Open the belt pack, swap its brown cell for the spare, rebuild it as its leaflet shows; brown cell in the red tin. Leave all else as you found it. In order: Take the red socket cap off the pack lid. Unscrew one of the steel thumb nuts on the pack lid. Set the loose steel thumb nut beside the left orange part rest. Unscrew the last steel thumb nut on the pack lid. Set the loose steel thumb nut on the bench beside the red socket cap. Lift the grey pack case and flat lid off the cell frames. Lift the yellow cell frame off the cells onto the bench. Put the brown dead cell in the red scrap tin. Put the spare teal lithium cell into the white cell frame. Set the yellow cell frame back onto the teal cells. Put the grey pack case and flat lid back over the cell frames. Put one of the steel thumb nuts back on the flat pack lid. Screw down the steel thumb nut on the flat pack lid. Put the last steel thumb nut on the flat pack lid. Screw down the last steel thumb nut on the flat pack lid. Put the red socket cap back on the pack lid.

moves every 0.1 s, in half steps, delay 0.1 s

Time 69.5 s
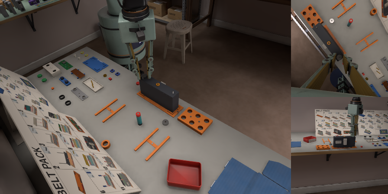C545 R486623402500600500400500505031e472439465

R500500500500578500500
R500500500500580500500
R500500500500580500500
R500500500500578500500
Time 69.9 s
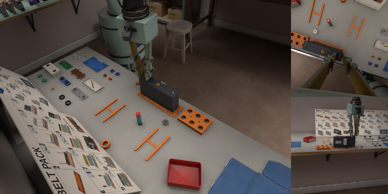C545 R486623402500600500426500568031e472439465

R500500500500578500500
R500500500500578500500
R500500500500578500500
R500500500500580500500
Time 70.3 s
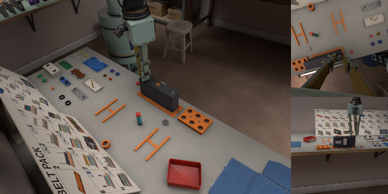C545 R486623402500600500478500598031e472439465

R500500500500580500500
R500500500500578500500
R500500500500578500500
R500500500500580500500
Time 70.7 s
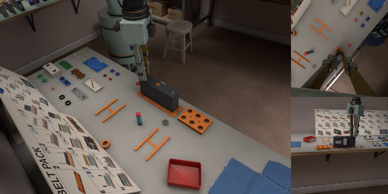C545 R486623402500600500531500595031e472439465

R500500500500576500500
R500500500500558500500
R500500500500536500500
R500500500500518500500
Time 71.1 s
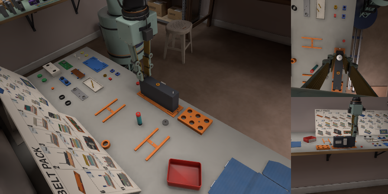C545 R486623402500600500576500565031e472439465

hold
hold
R500498500500498500486
hold
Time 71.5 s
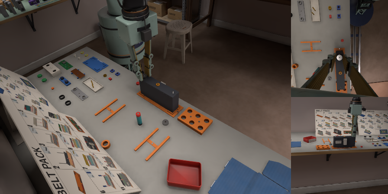C545 R486623402500600500581500558031e472439465

hold
hold
hold
hold
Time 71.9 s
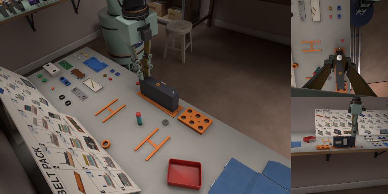C545 R486622402500600500581500559022e472439465

R500500500500500500493
R500500500500500500504
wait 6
R500502500
hold
hold
R500502500500466500500
R500502500500432500500
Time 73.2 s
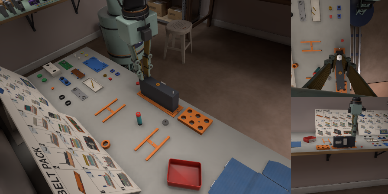C545 R486622402500600500579500561022e472439465

R500502500500422500500
R500502500500420500500
R500502500500420500500
R500502500500420500500
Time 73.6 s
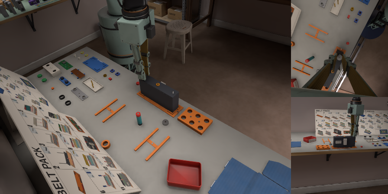C545 R486622402500600500530500595022e472439465

R500502500500418500500
R500502500500418500500
R500502500500420500500
R500502500500420500500
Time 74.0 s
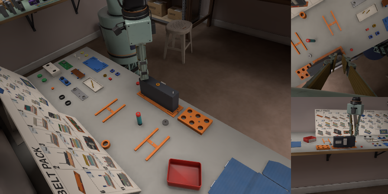C545 R486622402500600500477500597022e472439465

R500502500500420500500
R500502502500420500500
R500502502500420500500
R500502502500420500500
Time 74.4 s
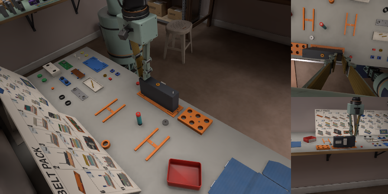C545 R486622402500600500420500560022e472439465

R500502500500420500500
R500502500500420500500
R500502502500422500500
R500502502500422500500
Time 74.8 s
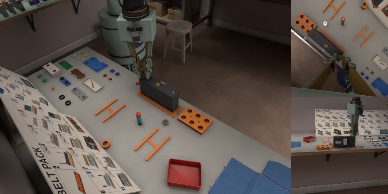C545 R486622402500600500401500511022e472439465

R500502502500420500500
R500502500500420500500
R500502500500420500500
R498502500500420500500
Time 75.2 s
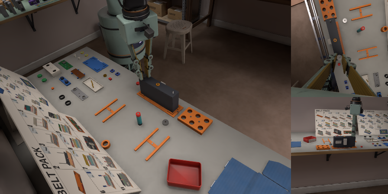C545 R486622402500600500412500452022e472439465

R498502500500420500500
R500502502500420500500
R500502502500420500500
R500502500500420500500
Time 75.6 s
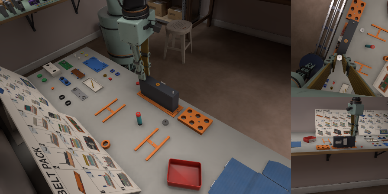C545 R486622402500600500463500407022e472439465

R498502500500420500500
R498502500500420500500
R498502500500422500500
R500502500500422500500
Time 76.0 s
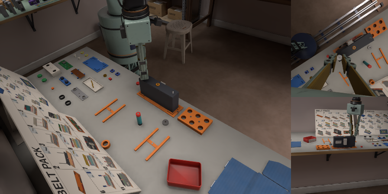C545 R486622402500600500524500403022e472439465

R500502500500420500500
R500502500500420500500
R500502500500420500500
R500502500500420500500
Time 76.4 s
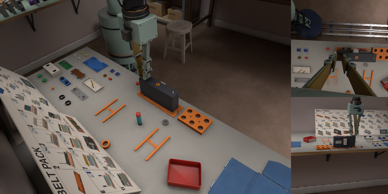C545 R486622402500600500575500434022e472439465

R500502500500424500500
R500504498500442500500
R500504498500462500510
R500504498500482500509
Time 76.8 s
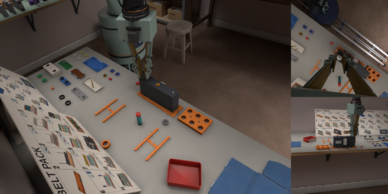C545 R486622402500600500597500476022e472439465

hold
R500500500
R500498502500504500500
R500500500500530500500
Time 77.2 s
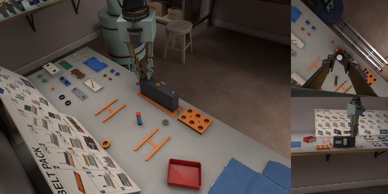C545 R486623402500600500599500483031e472439465

R500500500500562500500
R500500500500576500500
R500500500500580500500
R500500500500580500500
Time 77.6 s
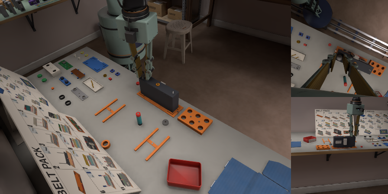C545 R486623402500600500581500441031e472439465

R500500500500580500500
R500500500500578502500
R500500500500578502500
R500500500500580500500
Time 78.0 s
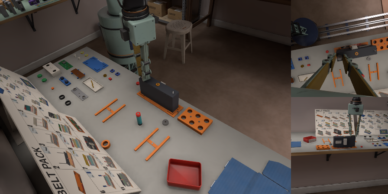C545 R486623402500600500539500408031e472439465

R500500500500580500500
R500500500500578500500
R500500500500578500500
R500500500500580500500
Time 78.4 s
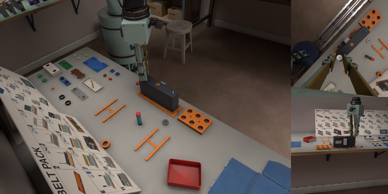C545 R486623402500600500471500404031e472439465

R500500500500580500500
R500500500500578500500
R500500500500578500500
R500500500500578500500
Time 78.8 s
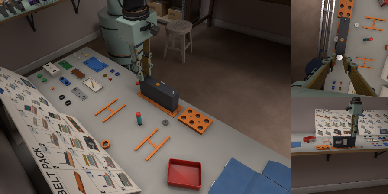C545 R486623402500600500421500439031e472439465

R500500500500578500500
R500500500500580500500
R500500500500580500500
R500500500500578500500
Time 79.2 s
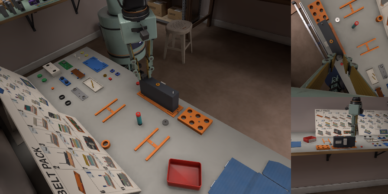C545 R486623402500600500400500495031e472439465

R500500500500578500500
R500500500500580500500
R500500500500580500500
R500500500500578500500
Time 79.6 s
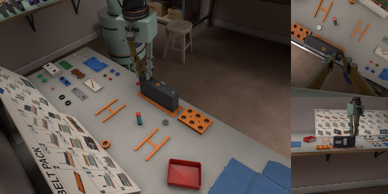C545 R486623402500600500416500554031e472439465

R500500500500578500500
R500500500500580500500
R500500500500580500500
R500500500500578500500
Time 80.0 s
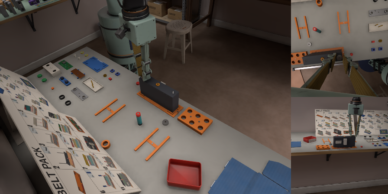C545 R486623402500600500455500589031e472439465

R500500500500578500500
R500500500500578500500
R500500500500580500500
R500500500500580500500
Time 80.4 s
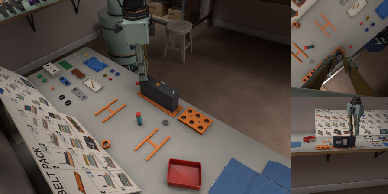C545 R486623402500600500522500597031e472439465

R500500500500578500500
R500500500500576500500
R500500500500562500500
R500500500500540500500
